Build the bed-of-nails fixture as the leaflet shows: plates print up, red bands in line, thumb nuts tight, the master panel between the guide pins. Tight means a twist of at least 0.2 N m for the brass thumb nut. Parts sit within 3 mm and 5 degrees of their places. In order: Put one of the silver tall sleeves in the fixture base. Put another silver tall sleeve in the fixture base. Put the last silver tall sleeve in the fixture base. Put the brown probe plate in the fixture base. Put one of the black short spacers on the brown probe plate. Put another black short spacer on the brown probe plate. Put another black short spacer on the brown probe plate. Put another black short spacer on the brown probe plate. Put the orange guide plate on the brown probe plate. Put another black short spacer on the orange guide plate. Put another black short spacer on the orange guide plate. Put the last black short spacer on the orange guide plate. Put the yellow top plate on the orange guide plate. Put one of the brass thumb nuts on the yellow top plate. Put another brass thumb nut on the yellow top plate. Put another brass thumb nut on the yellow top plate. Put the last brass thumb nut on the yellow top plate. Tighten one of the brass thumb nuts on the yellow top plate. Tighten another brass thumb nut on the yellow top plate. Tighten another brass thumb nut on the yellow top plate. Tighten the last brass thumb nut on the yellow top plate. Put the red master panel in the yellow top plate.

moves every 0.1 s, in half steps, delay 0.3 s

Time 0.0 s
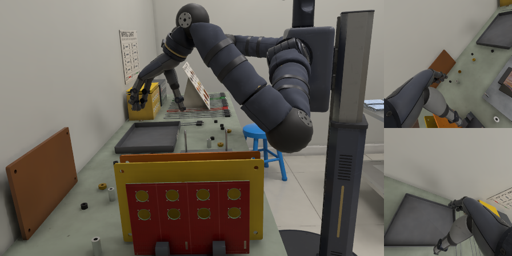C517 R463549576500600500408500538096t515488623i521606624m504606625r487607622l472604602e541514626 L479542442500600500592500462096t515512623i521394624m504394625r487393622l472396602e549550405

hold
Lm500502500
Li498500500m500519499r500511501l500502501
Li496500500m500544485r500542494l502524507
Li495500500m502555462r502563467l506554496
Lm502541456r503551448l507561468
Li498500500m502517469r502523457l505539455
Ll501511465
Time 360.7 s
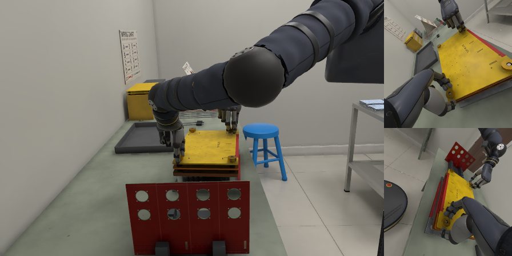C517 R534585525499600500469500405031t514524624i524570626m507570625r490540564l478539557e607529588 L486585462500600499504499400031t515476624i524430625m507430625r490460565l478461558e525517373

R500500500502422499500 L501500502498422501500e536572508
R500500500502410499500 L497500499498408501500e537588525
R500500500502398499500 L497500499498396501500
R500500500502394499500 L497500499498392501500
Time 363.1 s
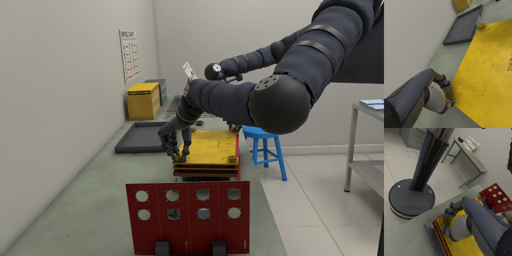C517 R535585525500600501538501407016t514531624i525562625m506562624r491541557l479540552e590523580 L487585462501600499567499426016t516470624i524439625m506438624r490459557l479460552e533526371

R499500498500570500500i498492498m500494498 L496502500502572499500t500479493m500508497
R499500498498572501500t503516495 L496502500502574499500t499481493
R499500498498578501500e552522514 L496500502502580499500t499482494
R499500498500586500500t503515496i499493498m500495498e559560491 L496500502502588499500
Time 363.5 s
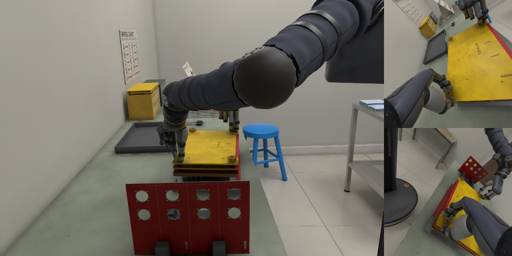C517 R535585525500600500484500401017t515530624i524562625m506562625r490542556l478542551e602524588 L487584462500600499519499402017t517470624i523439625m506438625r490458556l478459551e527518371

R498500496500592500500t503514496e562596463 L496500502502594499500t498484495m499508497
R499500498500600500500t503513496i499494498m500496498e550598449 L497500503502600499500
R499500498500604500500t503512496i499495498 L497500503500604500500
R497500499500606500500t503511497i499496498 L497500503500606500500t498485495i499506498m500506497
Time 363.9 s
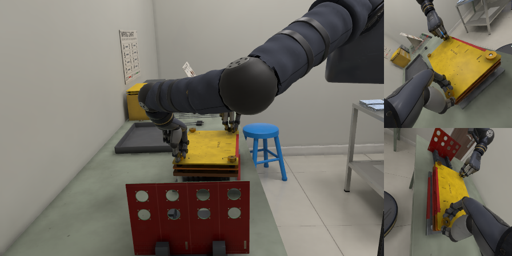C517 R535585525500600500431500427017t514530624i524562625m506562625r490543556l478542551e614530590 L487584461500600500460500408016t517469624i524438625m506437625r490457556l478459551e522523381

R497500499500608500500t502505499i499498499m500498499 L497500503500608500500t499493498i500503499m500503499e467492587
R497500499502606499500t500500501i500500501m500501500 L498500505500606500500t500501500i500499500m501500500
R499498498502576499500t500499500i500502500m500502500 L500500504500576500500t500502500i500499500m500499500e478482554
Rt501498500i500503500m500503500 L499500503499532498500t499503500i500498500m500497500
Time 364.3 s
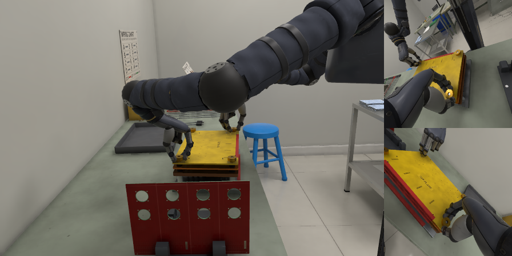C517 R535585525500600499400500495017t514530624i524561625m506562625r490543556l478542551e621549578 L487585461500600500408500462017t517469624i524438625m506437625r490457556l478459551e514525399

R501502502504476498500t501497499i500504500m500504500 L501500502499476498500t499503500i500497500m499496500e501492487
R501502502504426498500t501495499i500507500m500505500r500499502l500499501 L501500502500426500500t499504500i500495500m500495500r500501502l500501502
R503502501502400499500t501497500r500498506l500498505 L502500499500400500500r500502506l501502505
R502502499501392497500r500499505l500499504 L502500499500394500500t499502500r500501504l500501504
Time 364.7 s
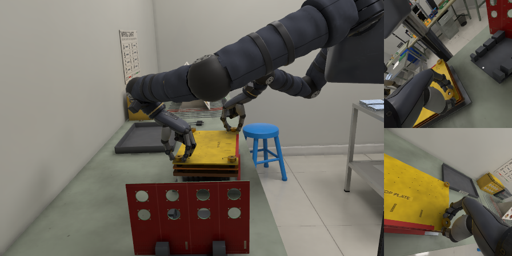C517 R534584525499600499412499547022t513527624i524563625m506565625r490543556l478542551e616558565 L486585462500600500401500514022t517472624i524435625m506435625r490457556l478459551e509522410

R503500501499396498500r500499503l501498504 L501498497500396500500r500503504
R501500502498402501500r500498504l501499504 L499498498502402499500r500502504l500500502
R499500503498406501500l501499504e467434539 L500498500502406499500
R499500503499410498500r500499503e448426532 L501500502500408500500
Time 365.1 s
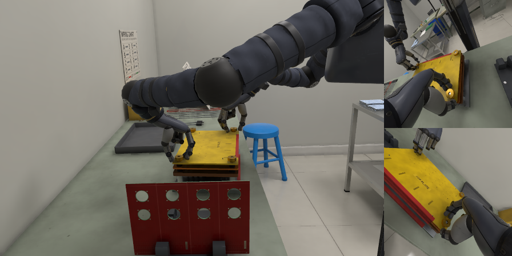C517 R534585525500600501402500482031t514523624i524570625m506570625r490541560l478540555e620547580 L486585462500600499413500451030t516475624i524430625m506430625r490459560l478460555e514523396

R499498503499412498500r500500502e442434517 L500500500500412500500r500500502l500500502
R501500502499418498500 L502498499503418501500
R500500500499424498500r500501501 L502500499501424502500r500499501
R500500500498428501500 L503500501500430500500r500499501l501500501
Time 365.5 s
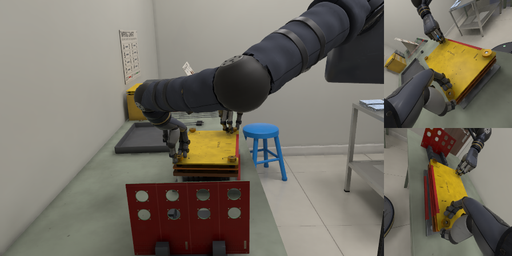C517 R535585525499600501437500422031t514523624i524570625m506569625r490539564l479539559e614532589 L486585462501600499468499405031t516476624i524430625m506430625r490461564l478460557e522521380

R500498500500428500500 L503500503502430499500e522510481
R500500500499428498500 L503500501500430500500e530538489
R500500500499428498500 L501500502500428500500l500501501e535560500
R500500500502416499500 L498500501500414500500e538582516
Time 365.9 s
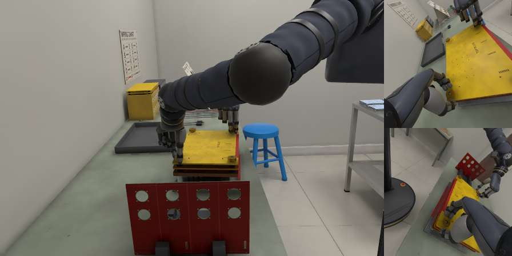C517 R534585525499600500491500400032t514523624i524570625m506570625r490540566l479539559e603528586 L486585462501600499525499403031t516476624i524430625m506430625r490460566l478460559e527516371

R500500500503400501500 L499500498498398501500
R498500501502394499500e428474438 L497498499498392501500
R498498501502394499500t501504500i500496500m500497500 L498498501498392501500t499497500i500504500m500504500
R498498501502394499500t501505500m500496500e444468444 L500500500498392501500t499496500i500505500
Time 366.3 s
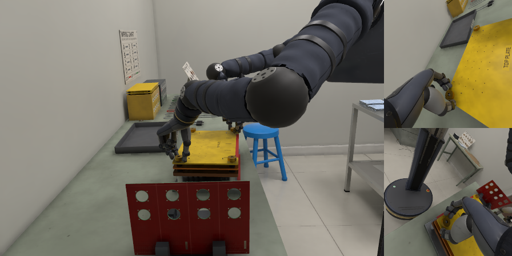C517 R535585525499600500548500412032t514523624i524570625m506570625r490540566l479539559e589525578 L487585462501600500574499433031t516476624i524430625m506430625r490460566l479461560e534528371

R500500500502402499500i500496500e451458454 L500500500496400500500i500505500m500504500
R501500502502440499500t500504500i500496500m500496500 L503500501496438500500t500502500i500505500m500504500
R500500500502478499500t500504500i500496500m500496500 L503500503497478499500t501498500i499501500m500501500
Rt499500500i499500500m500501500 Lt501488497i499505498m500505498r500500498l500499498
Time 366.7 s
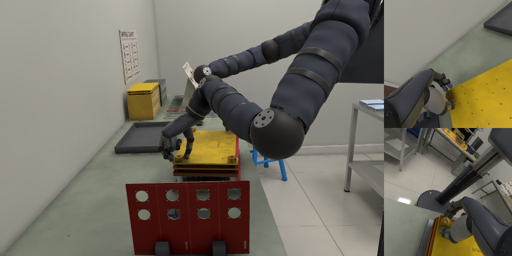C517 R534585525499600499597500474026t515526624i524567625m506567625r490540566l479539559e575520565 L486585462500600502600500508026t515474624i524433625m506433625r490460566l478461560e537547387

Rt501510497i499496499m500497499r500500499l500501499 Lt502477493i498510496m500509496r500500497l501500497
Rt502521493i498491497m500491496r500500497l500500498 Lt502476492i499511496m500511495l501499497
Rt502523491i499489496m500490495l501500497 L500500500r500500497l501499497
R502500499500524500500t501517494i499491497m500492497r500500497l501500497 L499500498500524500500t502477492i499510497m499512495r500500497
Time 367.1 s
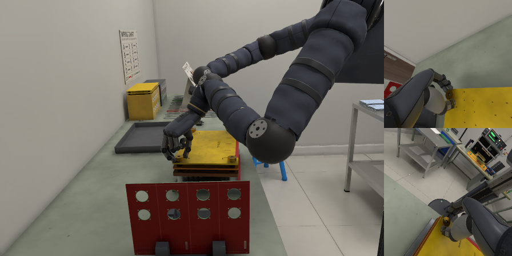C517 R534585525500600500600500501021t515529625i524564625m506564625r490540566l479539559e571516562 L486584462500600501594500535020t515472624i523438625m506436625r490460566l478461559e537552396

R502500499499568503500t501518494i499491497m499491497r500500497 L499500498500568500500i498510497r500500497l500500498
R502500499499598503500l500500498e541516552 L499500498500596500500t503474490i498510497m500513495r500500497l500500498
R502500499500604500500t501520493i498491497r500500497l500500498 L499500498500606500500t502475491i498509497m500511496l500500498
R499500498497604499500t502523492i498490497m500490496l500501498 L499502498502606499500t500476491m500510496r500499497l500499498
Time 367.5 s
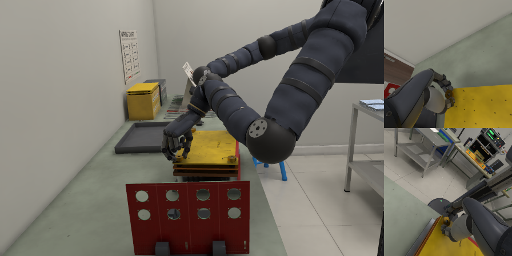C517 R534585525500600500600500494017t516531623i524563625m506564624r490540563l479539556e572517562 L486585462500600500596500528016t515469624i524440624m506437624r490460562l479460556e537551394

R499500498498604501500t501520494i498492498m500492497r500501497l500501498e569516566 L502502499502604499500t499478492i499508497m500509496l500499498
R499500498498596501500t502524492i498490497m500490496l500501498 L500502500502598499500t498481494i499507498m500507497l500499498e471412460
R499500498498580501500t502522492r499501498 L499502498504584498500t498483494i499506498r499499498e464416479
R499500498498570501500t501518494i499493498m500493497r499501498l500501499 L497500499504572498500e467436495
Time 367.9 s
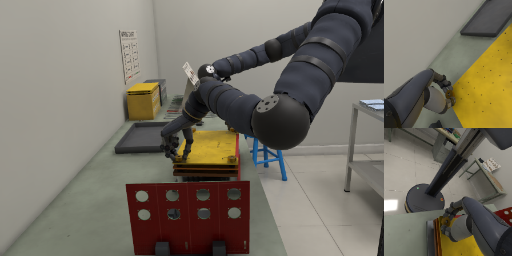C517 R535585525500600501567501426017t515531624i524562624m506563624r491540559l479539554e583521574 L487585462501600499589499454015t517470624i523440624m505438624r490460559l479460553e536535375

R499500498498570501500t501519494i499492498m500492497l500501499 L497502497502568499500t499484495i499505498m500507497r500499499
R497500499500570500500t501520493r500501499 L495502498503568501500t499483495i499506498r500498499
R497500499500570500500t501519494r500502499 L496500500503570501500t498482494m500508497
R497502497500574500500t501514496i499495498m499494498 L496500500502574499500
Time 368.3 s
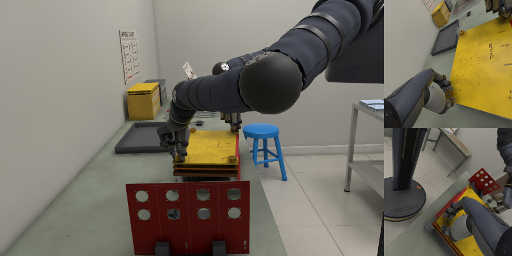C517 R535585525500600500510500400017t515531624i523562625m506563624r490541557l479541552e597523586 L487585462501600499542499409016t516470624i524440624m506438624r490458556l478459551e529519370

R498502496498580501500t501512496i499496498m499495498e554534509 L496500502502582499500
R498500496498586501500t502514496e564576487 L496500502502588499500
R497500499500590500500t503516495m500494498e563602461 L496500502500594500500
R496500500500596500500t504522493i499494499m500492497e551604442 L497500503500596500500
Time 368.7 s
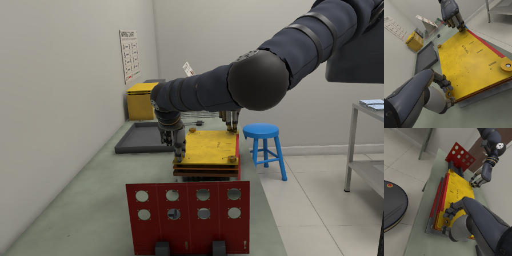C517 R535585525500600501456500410017t514530624i524561625m506563625r490543556l478541551e607523591 L487584462500600499491499400016t517469624i524439625m506437625r490457556l478459551e525520375

R496502502501602502500t504523492i499493498m500491496 L497500503500600500500
R496502502503606501500t504521493 L497500503500606500500t497484495m500508497
R496500502502608499500t501509498i499497499m500496499 L498500505499608498500t499493498i499503499m500504499e464492591
R496500502502606499500t500499500i500501500m500501500 L498500505499606498500t500501500i500499500m500499500
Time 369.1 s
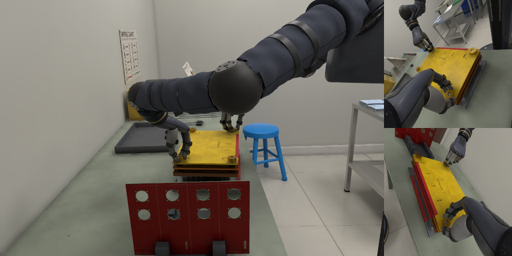C517 R535585525500600499410500457017t514530624i523561624m506563625r490543556l478541551e620542584 L487585461500600500429500429016t517469624i524439625m506437625r490457556l478459551e518524389

R498500501502576499500t500498500i500502500m500502500 L498500505500576500500t500502500i500498500m500498500e479484555
R501500502502532499500t500498500i500504500m500503500 Lt499503500i500498500m500497500
R501502502502476499500t500497500i500505500m500504500 L501500502498476501500t499504500i500497500m500496500e499492487
R500504500504424498500t500497500 L502500499497426499500
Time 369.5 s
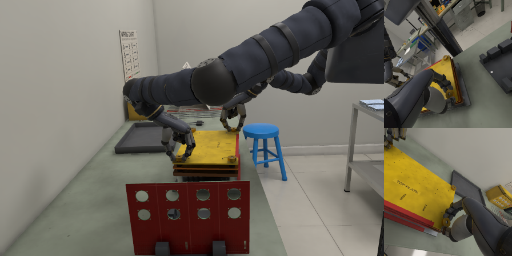C517 R534585525499600499406499535019t513529624i523561625m506563625r490543556l478541551e618557568 L487585461500600501400500501017t518470624i524438625m506437625r490457556l478459551e510524408

R502502499501398497500 L500500500499400498500i500498500
R503500501501394497500 L500500500500394500500
R501500502500396500500t501499500i500501500m500501500r500498504l500500502 L501498497500396500500i500498500m500499500r500501502l500501502
R501500502498398501500i500502500l500499503 L501498497502400499500t499501500i500498500r500502504l500501503
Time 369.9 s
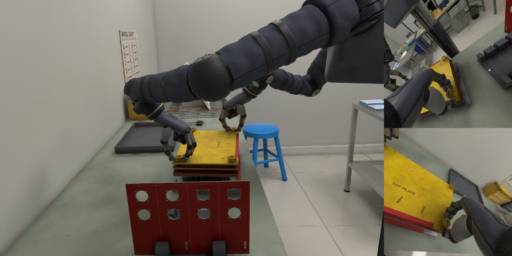C517 R534585525499600500403499523027t514525624i523566625m506568625r490543556l478541551e619555570 L486585462500600500401500488026t517474624i524434625m506432625r490457556l478459551e510522405

R501500502497402499500m500501500r500498507l501498506e464430542 L500500500502402499500i500498500r500503505
R501498502499406498500r500500504e445422533 L500500500500404500500m501499500r500501506l501501505
R499498503500410500500r500500504l500500503e439436516 L502500499501410502500t499501500
R499498503498418501500r500500502l500500502 L502500499501418502500r500499503l500500503
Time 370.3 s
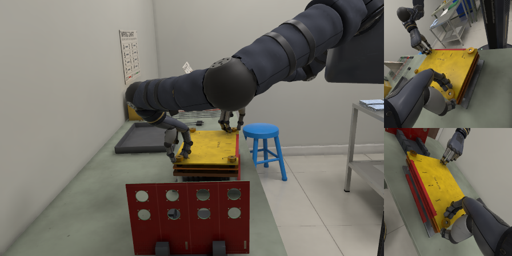C517 R535585525499600501415500447029t514524624i523568625m506569625r490541559l478541553e619541585 L486585462501600499438500422028t517475624i524432625m506431625r490458558l478459553e518522387

R500500500497424499500i500501500r500500502l500500502 L502498499500426500500r500500502l500500502
R500500500499428498500 L503498501500430500500i500499500r500500502e521492473
R498498501499430498500r500499501 L503500503500430500500e525516482
R500500500500428500500r500499501 L501500502500430500500r500501501l501500501e527538492
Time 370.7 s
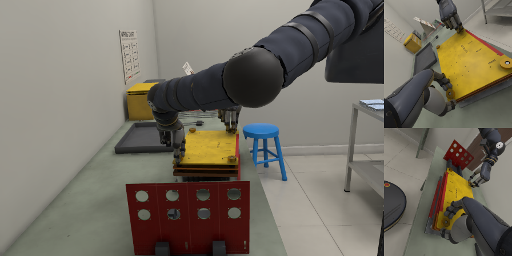C517 R535585525499600501467500406030t514524624i523569625m506569625r490541564l478540558e608529589 L486585462500600499502499400030t516476624i524431625m507430625r490459564l479460557e525517374

R500500500502424499500 L501500502501426502500e534564502
R500500500502412499500t501500500 L500500500501410502500e538586520
R500500500502400499500 L499500498500396500500
R498498501502394499500 L497500499498392501500
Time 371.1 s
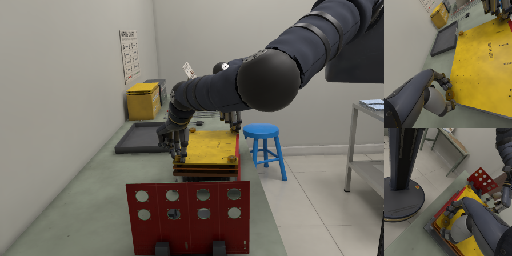C517 R535585525499600500521500402031t514524624i523570625m506569625r490540565l478540559e596527582 L487585462501600499552499415031t516476624i524430625m507430625r490459566l479460559e530520370

R498500501502394499500t500505500i500496500m500496500e436470439 L498500501498392501500t500497500i500504500m500504500
R500500500502394499500i500492500e441456447 L500500500497392499500
R500500500502408499500t500505500i500497500m500496500 L501500502497406499500i500504500m500504500
R499500503502448499500t500504500i500497500m500496500e476478476 L503498503496448500500t499497500i500504500m500504500
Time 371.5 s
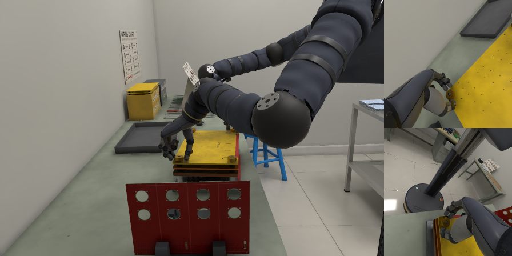C517 R535585525499600500581500441031t515524624i523570625m506569625r490540566l478540559e581524570 L486585462501600501596500472031t515476624i524430625m507430625r490460566l479460559e536539378

Rt500506499m500498500 L503500501496484500500t500502500i500504500m500504500
R500498500501498502500t501516495i499493498m500494497r500501498l501500498 Lt500494499i499503499m499503499
Rt503524491i498488496m500490495r500500497 L501500502499500498500t501483496i498506498m499507497r500500497l500500497
Rt503522492l501500497 L501500502t501485496m500505497
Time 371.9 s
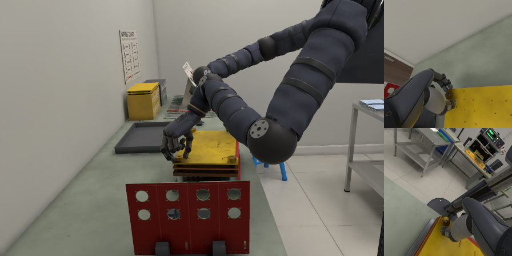C517 R534585525500600500600500500021t515529624i524565625m506564625r490540566l478540559e572517562 L486584462500600501594500534023t515473624i524435625m507435625r490460566l479460559e537552395

R502500499500514500500t503524491i498487496m499489496r500500497 L500500500500514500500m500505498r500500497
R502500499500554500500t503523491r500500497l500500498 L500500500500554500500t502483495i499507498m500507497r500500497l501500498
R502500499498590501500r500500497l500500498 L500500500500590500500t502480493i499509497m500509496l501499498
R502500499498604501500m500491496r500500497l500500498e549520557 L500500500500606500500t502476491i499510496m500510495r500500497l500500498e493420400
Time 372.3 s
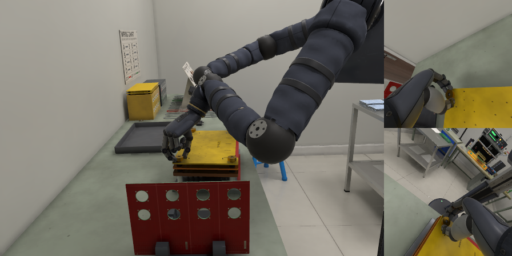C517 R534585525499600500600501501017t515532624i523564625m506563624r490540563l479540557e572516562 L486585462500600500594500535018t514471624i523438624m506438624r490460564l479460557e537552396

R502500499498606501500 L500500500502608499500t502473490i499512496m499511495r500500497l500500498
R500500500498604501500t503522492i499489497m500492497r500501497l500501498 L500500500502604499500t502472489i498512496m499512495l500500498
R500500500498600501500e571514560 L501500502502600499500i498512496r500499498l500499498e476414456
R500500500498586501500t503520493i499490497m500493497l500501498 L500500500504588498500t502474489i498511496r500499498l500499498e467416475
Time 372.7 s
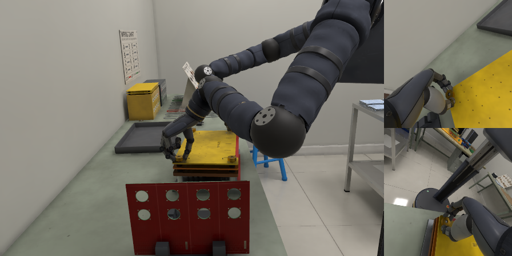C517 R534585525499600501584501446016t515531624i523563625m505562624r490540560l479540554e579520570 L486585462501600499598499478017t516470623i523439624m506438624r490460561l479460555e536541380

R499500498498574501500t502519494m500494497r499501499 L497500499504574500500t502475490i499510496m501511495e469432490
R501500497498570501500t502516495i498491498m500495498l500501499 L497500499503568501500t501477491m501510496r499499499l500499499
R501500497498568501500i498492498r500501499 L497500499502568499500t500478492i498509497m500509496l500499499e480486513
R499500498498570501500t503516495i498493498r500502499 L498500501502570499500t499479492i498509497r500498499
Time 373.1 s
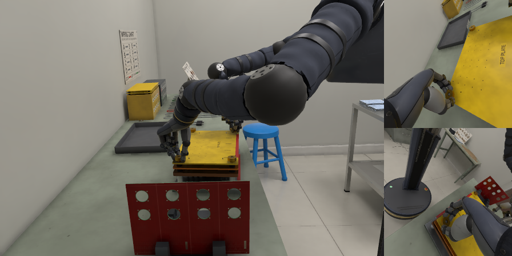C517 R534585525500600501526501404016t515531624i524563625m506562624r490541557l479541552e593523583 L487585462501600499557498418016t516469623i523439624m505439624r490460558l479459552e531523370

R499500498500572500500t503515495m500496498 L498498501502574499500
R499500498500578500500t503514496e551524512 L498498501502580499500
R498500496498584501500m500496499e562562492 L497500503502586499500
R498500496499590503500t503517495e566596466 L499498503500592500500t498480493m500508497
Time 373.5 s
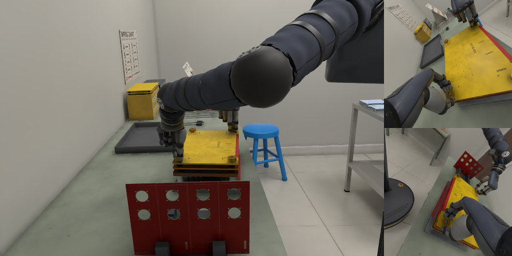C517 R535585525500600500473500404017t514531624i524563625m506562624r490542556l478542551e604524590 L487585462500600499509499400016t517469623i523438624m505439624r490458556l478458551e526518372

R499500498501598502500t504519494m500495498e557610442 L499498503500598500500
R497500499500604500500t506518495 L499500503500602500500
R496500500502606499500t508517495 L498498501500606500500
R496500502502608499500t505509498i500498499m500496499 L498498501499608498500t497490497i499505498m501504498
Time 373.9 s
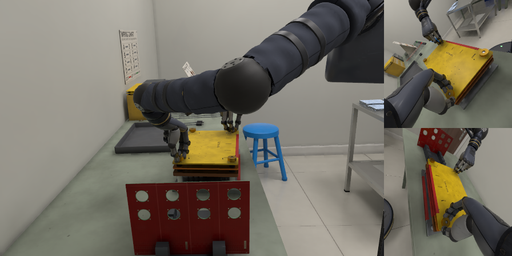C517 R535585525500600500422499437017t512530624i523562625m506562625r490543556l478542551e617536588 L487585462500600500448500415016t517469623i524438624m505439624r490457556l478458551e520523384

R497500503503610501500t499500500i500501500m500499500 L499498503497608499500t497501500i500501500m501500500e468488586
R497500503503586501500t500498500i500503500m500501500 L499498503498584501500t496503500i500499500m500498500e474478560
R498502501502540499500t502497500i499503500m500503500 L499500503498542501500t494505500i500498500m500497500
R500502500503486497500t502497500i500505500m500504500 L499500498497488499500t496504500i500498499m500496500e498492495
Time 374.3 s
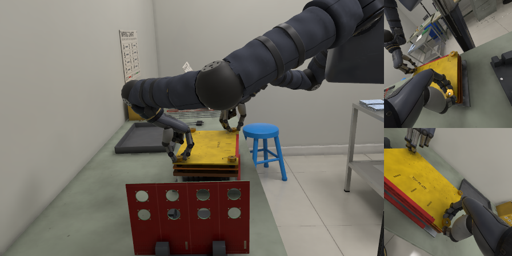C517 R535585525500600499401500511017t511530624i524560624m506564625r490543556l478542551e621553573 L486585462500600501403501477014t522467623i523437625m505439624r490457556l478458551e512525403

R499502498504434498500t503496500i500505501m500505500r500499502l500499501 L501500497497434499500t499504500
R500502500502402499500t504496500i500504501r500497503l500499503 L502500499498402501500i500498500
R503500501499392498500t504498500r500499505l500499503 L502500499500394500500i500499500
R503500501500418500500t503500500i500502500r500499503l501499506 L500498500502418499500t499501501i500499501m500498501r500500503l500502504
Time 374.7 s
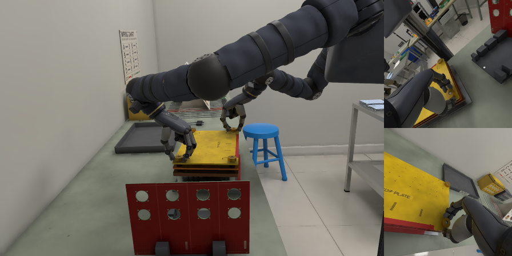C517 R534585525499600500409500541024t510526624i523565625m506566625r490543556l478542551e618558565 L486585462500600500400500508022t518472623i524434625m505436624r490457556l478458551e509522409

R501500502498462501500i501502500r500501504l501499505 L500498500502460499500t498501501i500499501m501497501r500501504l500501503
Rr500499505 Lt498501501i500498501r500502507l501502506
R499500503500498500500r500499505 Lm501498500r499501504l500500503
R501500502t500504500i500495500m500495500l500499501 L500500500500500500500t499496500i500505500m500505500r500501506l501501505
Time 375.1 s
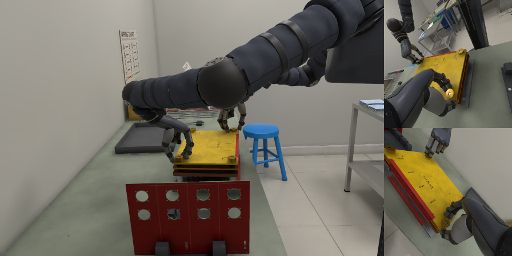C517 R534585525499600501404499473031t514523624i523569625m506569625r490541560l478540555e621547580 L486585462500600500419500442027t518475623i524432625m505434624r490458557l478459552e515523394

Lm500505500
Rt500504500i500495500m500495500 Lt499496500i500506500m500505500
Rt500503500i500495500m500495500 Lt499496500i500506500m500505500
Rt500499500i500495500m500495500 Li500501500m500505500
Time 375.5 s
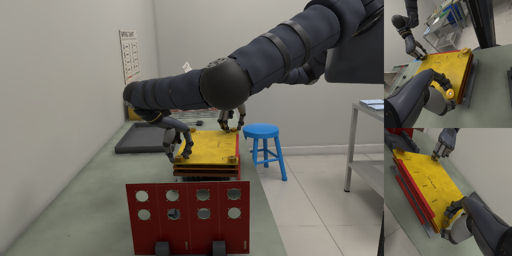C517 R534585525499600500405499469029t515525624i524569625m506569625r490540566l479539559e621546581 L486585462500600500421500438028t516475624i524432626m506432625r490459563l478460557e515523393

Ri500494500m500495500 Lt500499500i500502499m500501500
Ri500496500m500501500 Lt501487496i499508497m500505497r500500498l500500499
Rt501513497i499494498m500494497r500500499 Lt502477492i498513496m499510495r500500497l500500497
Rt503526492i498489495m500489494r500500497l501501498 Lt502477492i498513496
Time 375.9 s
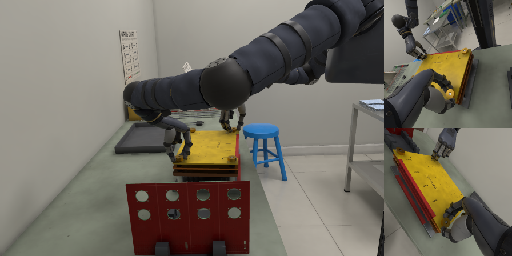C517 R534585525499600500405499469021t515527624i524562626m506563626r490540566l478539559e621546581 L486585462500600500421500438020t515472625i524437626m506438626r490460566l479461560e515523393

Rt503526492i497489495m499488495l501501497 Li497514495m500511495r500500497l501500497
Rt502522493r500500497 Li497514496m500510496r500500497l501499498
Rt502522493i498489496r500500497l501500498 Lt502478492l501499498
Rr500500497l500500498 Lr499500497l500500498
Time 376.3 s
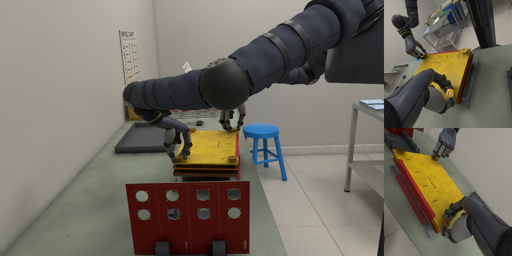C517 R534585525499600500405500469017t515528624i524560625m506561625r490540565l479539559e621546581 L486585462500600500421500438016t515469624i525438625m505439625r491460564l479461557e515523393

Rr500500497l500500498
Lr500500497l500500498
R500500500500514500500r500501497l500501498 L500500500500514500500
R500500500500538500500 L500500500500538500500
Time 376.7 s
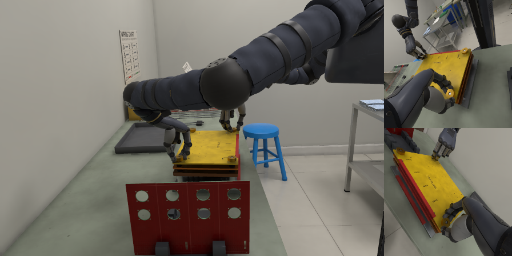C517 R534585525499600500405500469016t515529624i524560625m505561625r490540561l479540555e621546581 L486585462500600500421501438016t515469624i524438626m506439625r490460561l479460555e515523393

R500500500500554500500 L500500500500554500500t502475490i497515494m500511495r500499498l500499499
R500500500498558501500t503524492i497488496m500488495r500501498l500501498 L502500499500558500500t500472488i497517493m500512494l500499499
R500500500500546500500t506527490i497487495m500487494 L501500497498546501500t498469486i497519492m500513493
R499498503502522499500t509529488i496486494m500485492 L501500497498522501500m500512494r499498499l500499499
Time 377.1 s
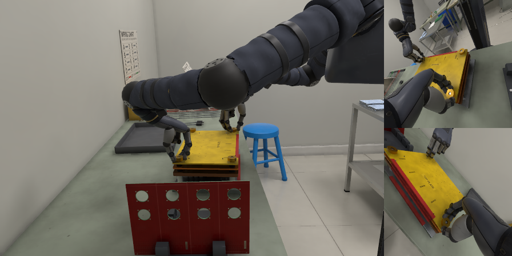C517 R535585525500600500402500482016t514529624i525559625m505561625r490541558l479540553e622549579 L486585462501600500414501449016t517469624i524438626m505440625r491460558l479460553e514523396

Rt511531487i496486494m500483492r499501499 Lt495470487
Rr499502499 L499500498500502500500t494470487
Rt512531487
hold
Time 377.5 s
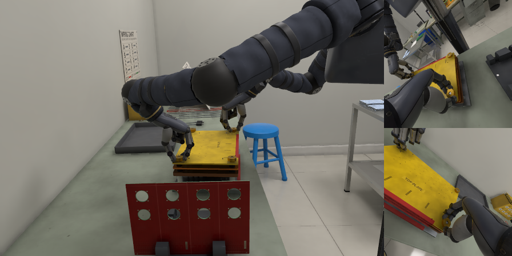C517 R534585525500600500401500513014t509530623i525558625m505561625r490542556l478541551e621555571 L486585462501600500402501478015t521469624i523437626m505440624r490459556l479459551e511523403

R499500503500514500500 L501500497498512501500t493469487
R499500503500536500500 L501500497500534500500
R499498503500538500500t514531487 L499500498500538500500t492469487
R500500504500520500500
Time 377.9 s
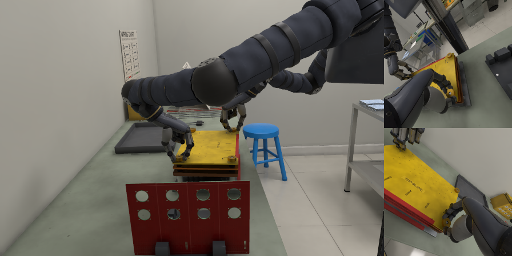C517 R534585525500600500401500513014t509531623i524558625m505561625r490543556l478542551e621555571 L486585462501600500402501479015t521469624i523437626m505440624r490457556l478458551e511523404

hold
R501498502502502499500
Rt515531487i497485494
hold
